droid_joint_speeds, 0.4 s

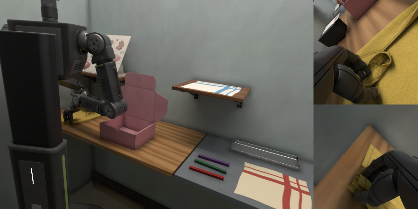R joints -1 19 -59 108 12 -50 -5, 263 69 20, 3 6 -100, 43 90 7, 22, tips 13 23 105, 17 57 105, 3 57 105, -11 57 102, -23 59 92. L joints 52 12 -77 42 107 -65 -100, 491 27 22, -4 -8 -100, 38 92 -9, 24, tips 13 -21 104, 18 -58 105, 3 -58 105, -11 -58 102, -23 -59 92. Torso joints 848. Base. Camera -842 -570 528, 95 8 -29, 10 -99 7

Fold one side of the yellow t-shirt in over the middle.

[-0.01, -0.10, 0.02, -0.09, -0.06, 0.12, 0.03, 0.73, 0.000, 0.000, 0.000, 0.000, 0.000, 0.000, 0.000, 0.000, 0.000, 0.000, 0.000, 0.000, 0.000, 0.000, 0.000, 0.03, 0.02, -0.01, -0.04, -0.04, -0.04, -0.03, 0.70, 0.000, 0.000, 0.000, 0.000, 0.000, 0.000, 0.000, 0.000, 0.000, 0.000, 0.000, 0.000, 0.000, 0.000, 0.000, 0.000, 0.000, 0.000, 0.000]
